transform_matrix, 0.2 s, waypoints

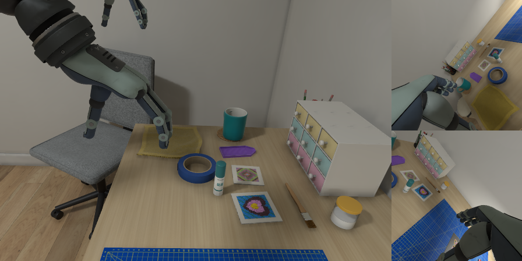R 502 -43 1034, 0 0 -100, 100 0 0, 81, tips 13 -10 103, 18 89 104, 3 90 105, -11 90 102. L 413 381 1118, 0 0 -100, -100 0 0, 81, tips 13 10 103, 18 -89 104, 3 -89 105, -11 -90 102. Camera 577 -348 1208, 5 88 -48, 100 -3 5
right matrix: 0.000 1.000 -0.001 0.502 1.000 0.000 -0.001 -0.043 -0.001 -0.001 -1.000 1.034; gripper: 0.081; thumb: 0.013 -0.010 0.103; index: 0.018 0.089 0.104; middle: 0.003 0.090 0.105; ring: -0.011 0.090 0.102
left matrix: -0.001 -1.000 -0.001 0.413 -1.000 0.001 -0.001 0.381 0.001 0.001 -1.000 1.118; gripper: 0.081; thumb: 0.013 0.010 0.103; index: 0.018 -0.089 0.104; middle: 0.003 -0.089 0.105; ring: -0.011 -0.090 0.102

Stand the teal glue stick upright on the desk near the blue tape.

stay
